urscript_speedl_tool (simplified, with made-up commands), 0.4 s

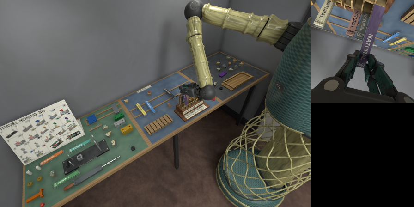R 116 714 834, -49 45 75, -84 -1 -55, 24. Base. Camera 954, -8 71 70, 99 11 0

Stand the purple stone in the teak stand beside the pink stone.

speedl(in_tool([-0.003, -0.157, -0.004, 0.01, -0.60, 0.01]), a=5)
rq_move(219)
set_base([0.000, 0.000, -0.002])
